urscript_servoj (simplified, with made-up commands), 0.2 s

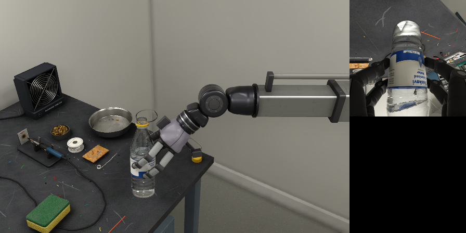R joints -79 167 164 17 -44 -94, 198 979 122, -6 75 -66, -96 14 24, 51, tips 19 -34 146, 18 32 146, -18 28 145, -18 -30 146. Torso joints 815. Camera -490 1025 745, 81 -15 -57, -19 -98 0
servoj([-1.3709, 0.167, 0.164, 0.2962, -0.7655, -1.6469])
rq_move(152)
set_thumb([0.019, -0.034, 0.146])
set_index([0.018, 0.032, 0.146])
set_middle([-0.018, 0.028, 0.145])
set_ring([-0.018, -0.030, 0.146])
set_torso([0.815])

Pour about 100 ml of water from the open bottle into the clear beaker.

servoj([-1.3192, 0.170, 0.167, 0.4295, -0.8018, -1.6265])
rq_move(182)
set_thumb([0.019, -0.020, 0.143])
set_index([0.018, 0.012, 0.141])
set_middle([-0.018, 0.009, 0.140])
set_ring([-0.018, -0.010, 0.140])
